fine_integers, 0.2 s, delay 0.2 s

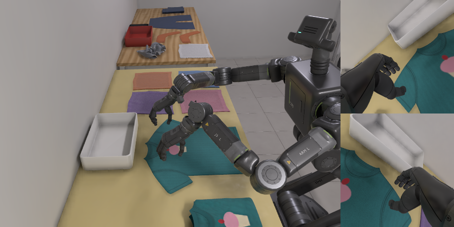R 671 -124 71, 0 0 -100, 100 0 0, 45, tips 15 17 124, 21 77 126, 4 77 125, -12 78 122, -28 80 110. L 628 150 106, -1 0 -100, -100 0 1, 45, tips 15 -17 125, 21 -77 125, 4 -77 126, -12 -78 122, -27 -80 109. Base. Camera 634 998 823, 0 -85 -53, -100 2 -3
67117,-12445,7118,22195,22206,-16,4501,1472,1688,12423,2095,7688,12558,407,7690,12514,-1237,7750,12173,-2755,7955,10951,62788,14980,10566,22178,-22169,-82,4478,1525,-1723,12460,2097,-7699,12519,410,-7705,12576,-1242,-7773,12164,-2724,-7973,10931,0,0,0

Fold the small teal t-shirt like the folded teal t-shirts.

67525,-12506,4278,22193,22199,-14,4531,1478,1723,12438,2092,7708,12560,410,7709,12519,-1242,7773,12168,-2749,7939,10952,66745,12914,4979,22198,-22179,2,4470,1539,-1691,12463,2091,-7635,12598,412,-7708,12580,-1245,-7754,12162,-2708,-7970,10932,-4,-1,2
